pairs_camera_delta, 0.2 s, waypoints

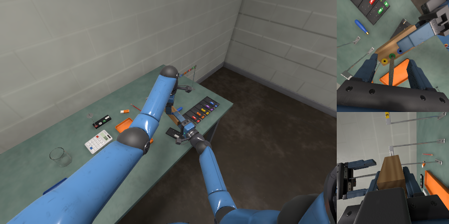R 42 26 868, -58 -66 47, 1 58 82, 46. L 9 -29 832, 2 56 83, -17 82 -55, 67. Base. Camera 874, 0 -65 -76

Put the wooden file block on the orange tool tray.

R: position x=+0 y=+0 z=-1 rotation rx=+0.1 ry=+0.0 rz=+0.0 grip=-16 | L: position x=+0 y=+0 z=-1 rotation rx=+0.5 ry=+11.6 rz=+16.4 | base forward=+0 left=+0 turn_left=+0.0
